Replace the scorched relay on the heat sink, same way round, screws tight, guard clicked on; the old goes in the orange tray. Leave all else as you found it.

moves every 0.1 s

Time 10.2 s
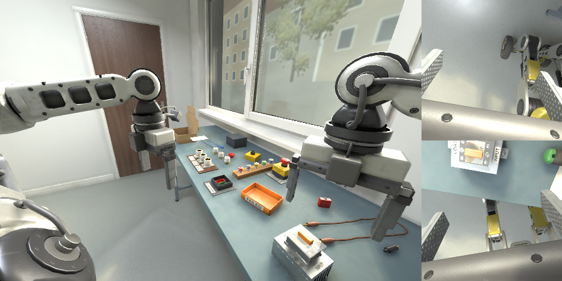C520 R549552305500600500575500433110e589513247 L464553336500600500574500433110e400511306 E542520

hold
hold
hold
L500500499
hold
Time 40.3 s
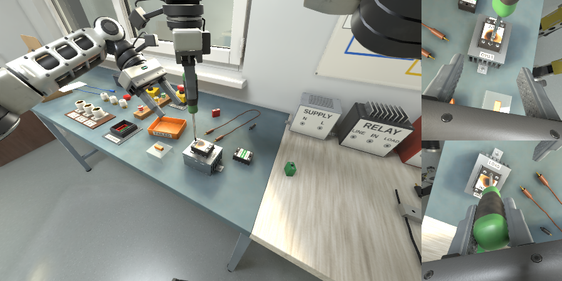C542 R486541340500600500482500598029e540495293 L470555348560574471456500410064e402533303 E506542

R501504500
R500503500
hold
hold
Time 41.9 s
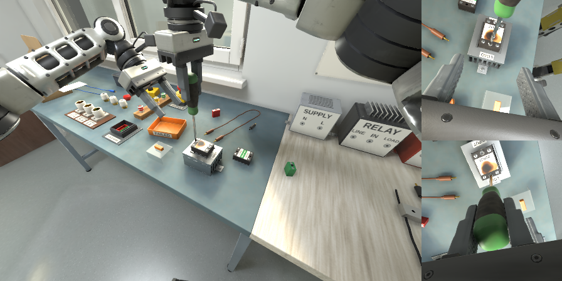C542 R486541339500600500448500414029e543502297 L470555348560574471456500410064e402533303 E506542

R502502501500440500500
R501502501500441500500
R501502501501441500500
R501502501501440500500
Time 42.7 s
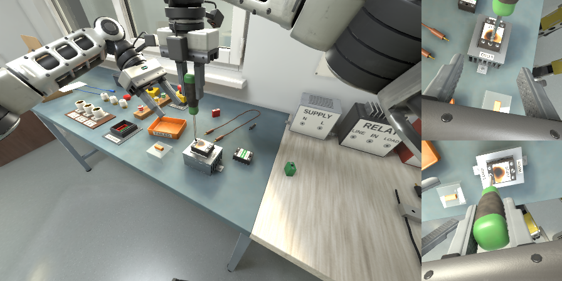C542 R487541340500600500593500464029e543505299 L470555348560574471456500410064e402533303 E506542

R500502502500440500500
R499501502500444500500
R499497501501464500500
R500493500
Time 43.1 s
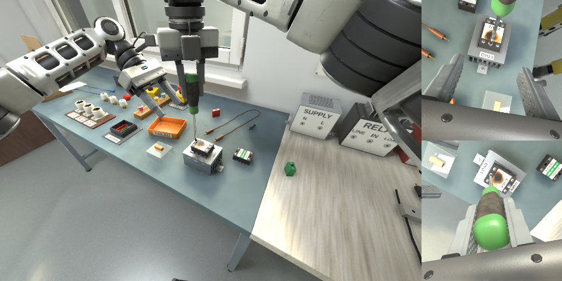C542 R487540340500600500596500527029e542506299 L470555347560574471456500410064e402533303 E506542

R500493500
R500497500500500500500
hold
hold
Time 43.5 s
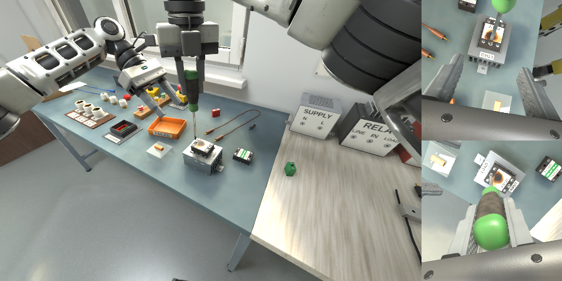C542 R487539340500600500596500528029e542505298 L470555348560574471456500410064e402533303 E506542

R501500499500524500500
R501500498500549500500
R501500498500559500500
R500500498500559500500e501494498
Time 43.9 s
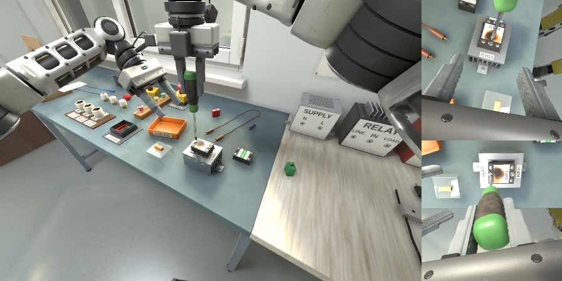C542 R487539340500600500592500462029e542505298 L470555348560574471456500410064e402533303 E506542

R500500499500559500500
R499499499500559501500
R499500499500559501500
R499500499500559500500
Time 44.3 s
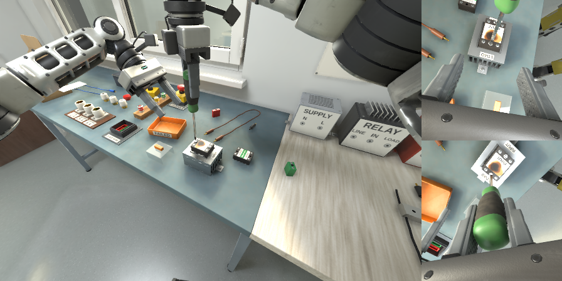C542 R487539339500600500530500405029e543503297 L470555348560574471456500410064e402533303 E506542

R499499499500559500500
R499499500500560500500
R499500500500560500500
R499500500500559500500
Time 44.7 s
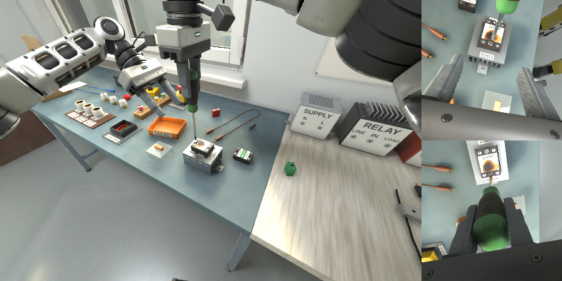C542 R486539339500600500446500416029e542501297 L470555348560574471456500410064e402533303 E506542

R498500500500559500500
R499500501500559500500
R499500501500559500500
R499500501500560500500e497493496
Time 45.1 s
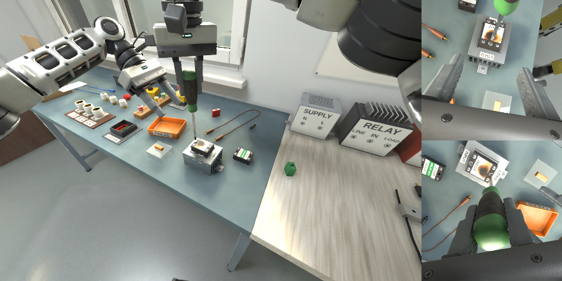C542 R486539340500600500401500487029e541500296 L470555348560574471456500410064e402533303 E506542

R500499501500560500500
R500499501500559500500
R500500501500559500500
R501500502500559500500
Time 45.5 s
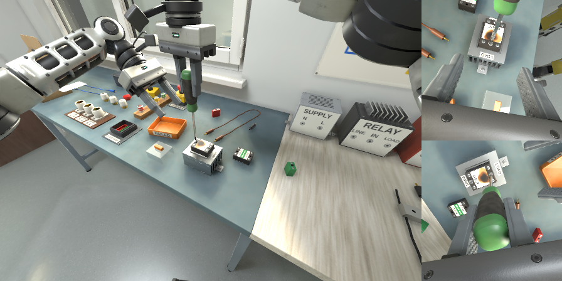C542 R486539340500600500427500568029e540497294 L470555348560574471456500410064e402533303 E506542

R501499501500559500500
R501500501500556500500
R500501500500535500500
R500502500500513500500
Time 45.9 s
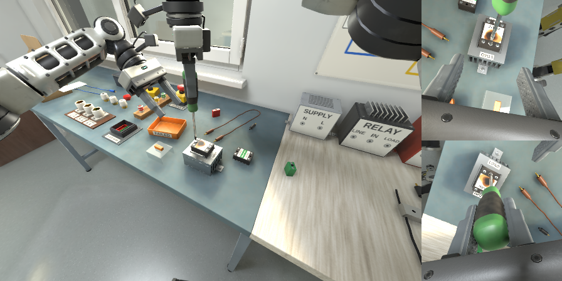C542 R486540340500600500481500598029e540496293 L470555348560574471456500410064e402533303 E506542

R500505500
R501507500
hold
R500502500
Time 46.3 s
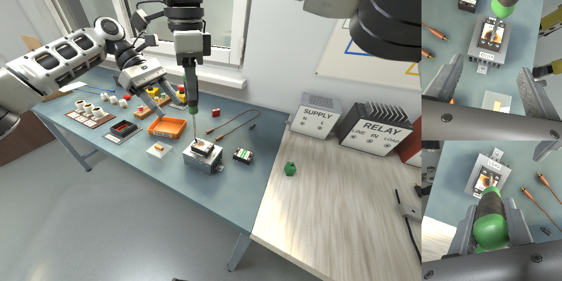C542 R486541340500600500482500598029e541496294 L470555348560574471456500410064e402533303 E506542

hold
hold
R500502500500476500500
R499502500500451500500
R499502500500441500500
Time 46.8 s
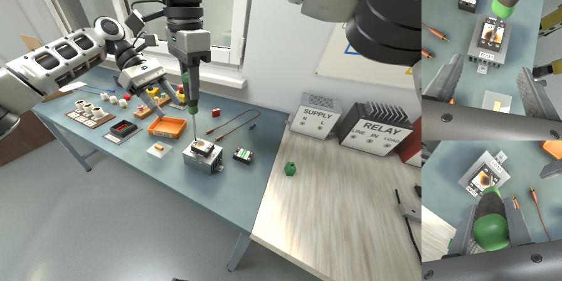C542 R486541340500600500441500581029e541497294 L470555348560574471456500410064e402533303 E506542

R499502499500440500500
R500502499500440500500
R500502499500440500500
R500502499500439500500
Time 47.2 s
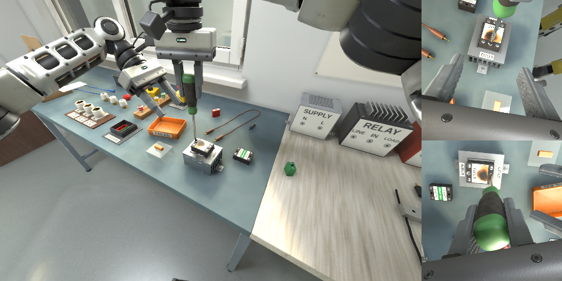C542 R486541340500600500400500508029e542499296 L470555348560574471456500410064e402533303 E506542

R500502499500439500500
R501502500500440500500
R501502500500440500500
R501502500500439500500
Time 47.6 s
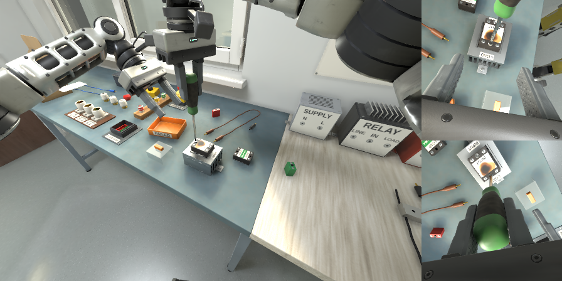C542 R486541339500600500430500428029e542501297 L470555348560574471456500410064e402533303 E506542

R501502500500439500500
R501502500500440500500
R501502500500440500500
R501502501500439500500
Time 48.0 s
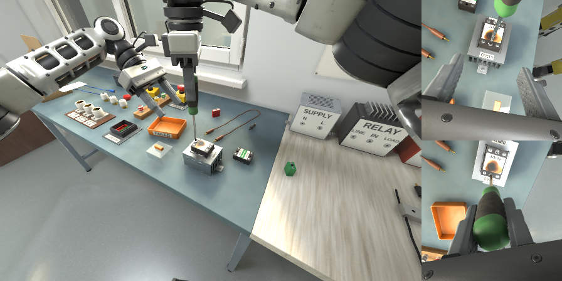C542 R487541339500600500511500401029e543503298 L470555348560574471456500410064e402533303 E506542

R501502501499439500500
R501502501499440500500
R500502501500440500500
R500502501500440500500
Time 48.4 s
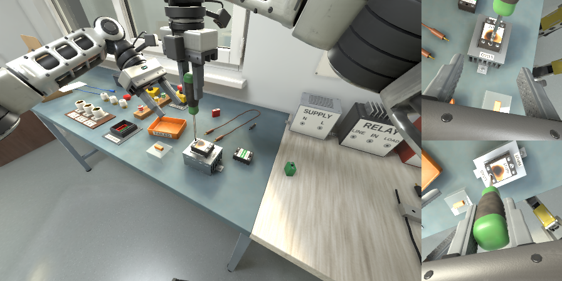C542 R487541340500600500583500444029e543505298 L470555348560574471456500410064e402533303 E506542

R500502501500439500500
R500502501500439500500
R500501501500444500500
R500497501500464500500
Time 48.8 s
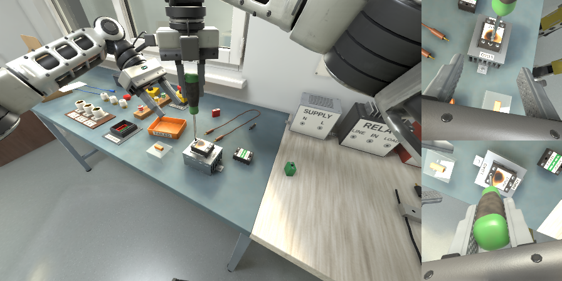C542 R487541340500600500597500522029e543506299 L470555348560574471456500410064e402533303 E506542

R500493500500490499500
R500493500500522500500
R500497499500546500500
R500500499500557500500e501494498
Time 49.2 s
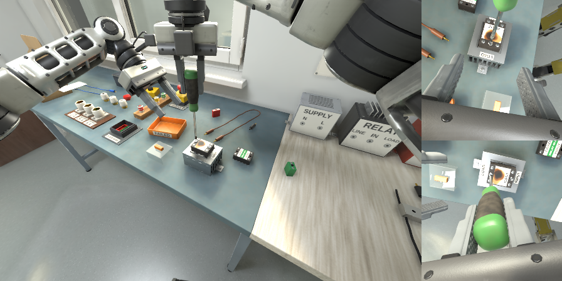C542 R487539340500600500598500483029e542505298 L470555348560574471456500410064e402533303 E506542

R500500498500559500500
R500499498500559500500
R499500499500559501500
R499500500500559501500
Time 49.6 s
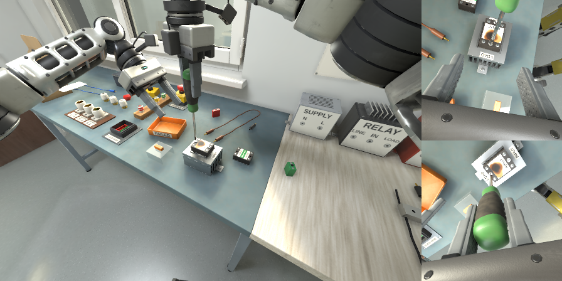C542 R487539339500600500550500414029e543503298 L470555348560574471456500410064e402533303 E506542

R499500499500559500500
R499499499500559500500
R499500500500560500500
R499500500500560500500
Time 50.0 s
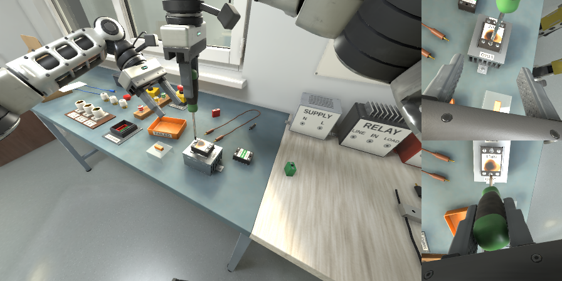C542 R486539339500600500466500406029e542502297 L470555348560574471456500410064e402533303 E506542

R499500500500559500500
R499500500500559500500
R499499501500559500500
R499499501500559500500
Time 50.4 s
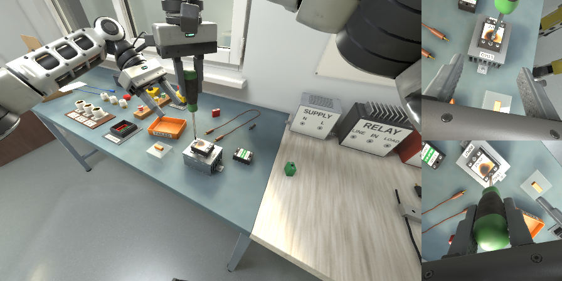C542 R486539339500600500406500466029e542500296 L470555348560574471456500410064e402533303 E506542

R499500501500560500500e496493496
R500500501500560500500
R500499501500559500500
R500500501500559500500
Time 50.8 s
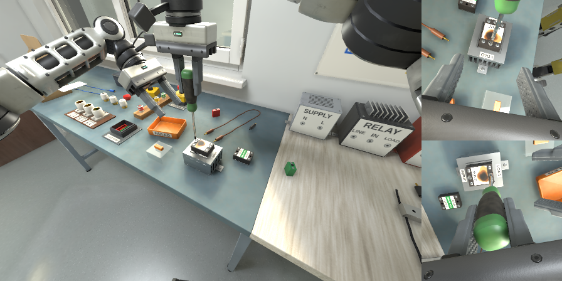C542 R486539340500600500414500550029e540498295 L470555348560574471456500410064e402533303 E506542

R500500502500559500500
R501500501500559500500
R501500501500556500500
R501501500500536500500
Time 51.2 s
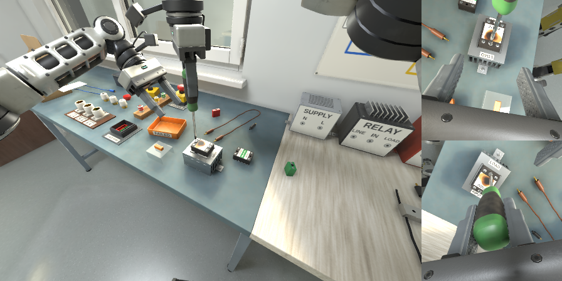C542 R486539340500600500478500597029e540496294 L470555348560574471456500410064e402533303 E506542

R500502500
R500505500
R500507500
R500505500500500500500
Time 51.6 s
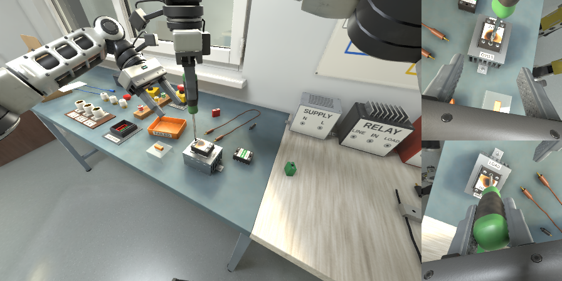C542 R486541340500600500482500598029e540496294 L470555348560574471456500410064e402533303 E506542

R500502500
hold
hold
R500502500500476500500
R499502500500451500500
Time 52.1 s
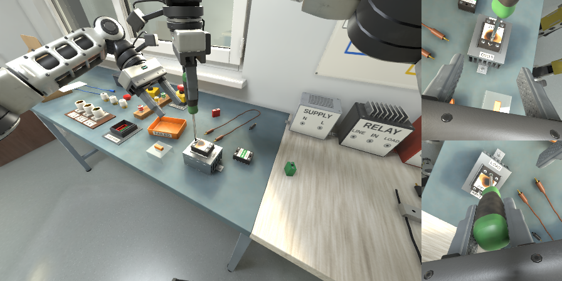C542 R486541340500600500460500592029e541496294 L470555348560574471456500410064e402533303 E506542

R499502500500441500500
R499502499500440500500
R500502499500440500500
R500502499500440500500
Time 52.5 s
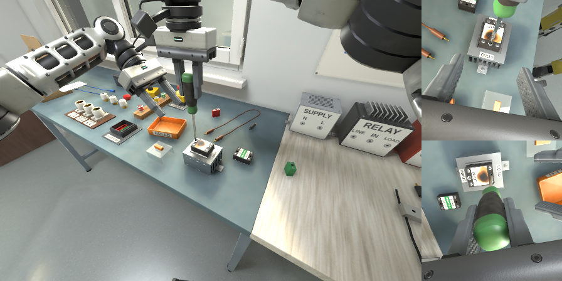C542 R486541340500600500404500529029e541499295 L470555348560574471456500410064e402533303 E506542

R500502499500439500500
R500502499500439500500
R500502500499440500500
R501502500499440500500
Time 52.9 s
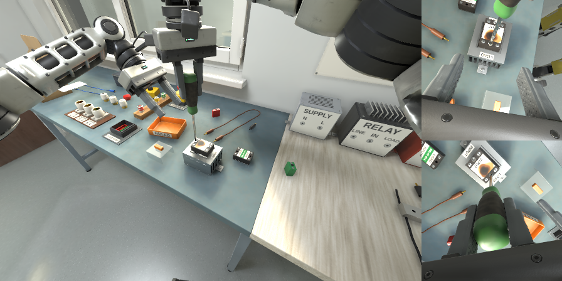C542 R486541339500600500416500445029e542501296 L470555348560574471456500410064e402533303 E506542

R501502500500439500500
R501502500500439500500
R501502500500440500500
R501502500500440500500
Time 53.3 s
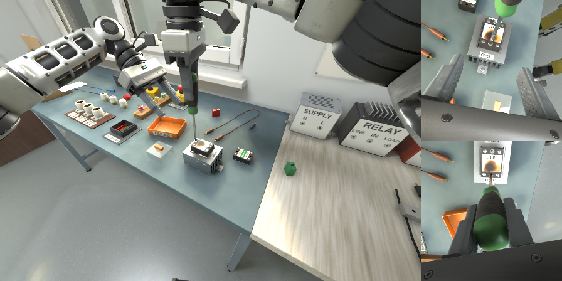C542 R486541339500600500489500401029e543503297 L470555348560574471456500410064e402533303 E506542

R501502501499440500500
R501502501499439500500
R501502501500439500500
R501502501500440500500
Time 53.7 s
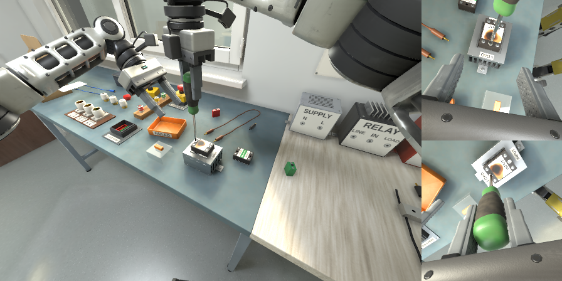C542 R487541340500600501569500428029e543504298 L470555348560574471456500410064e402533303 E506542

R500502501499440500500
R500502501499440500500
R500502501500439500500
R500501501500443500500
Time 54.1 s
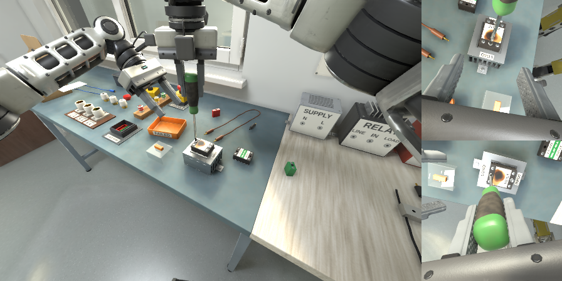C542 R487541340500600501600500507029e543506299 L470555348560574471456500410064e402533303 E506542

R500497501499464500500
R500494500499490500500
R500493499500522500500
R500497499501546500500
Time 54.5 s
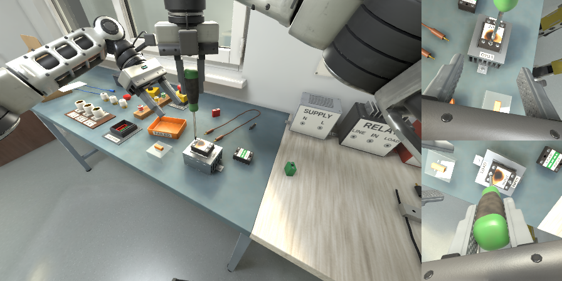C542 R487539340500600500600500504029e542505298 L470555348560574471456500410064e402533303 E506542

R500500499500557500500
R500500499500559500500e501493498
R500499499500559500500
R499499498500559500500
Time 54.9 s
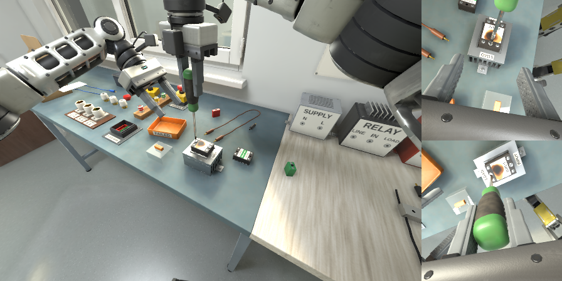C542 R487539339500600500568500427029e542503298 L470555348560574471456500410064e402533303 E506542

R499500499500559500500
R499500499500559500500
R499500499500560500500
R499500500500560500500
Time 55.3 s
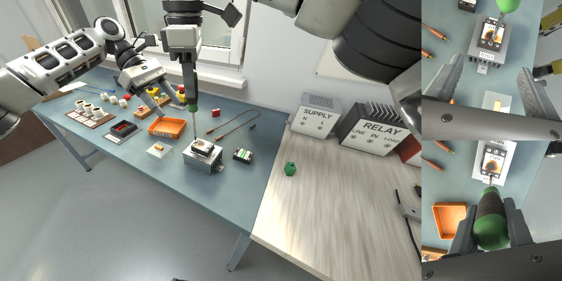C542 R487539339500600500487500401029e542502297 L470555348560574471456500410064e402533303 E506542

R498499500500559500500
R498500500500559500500
R499500501501559500500
R500500501500560500500
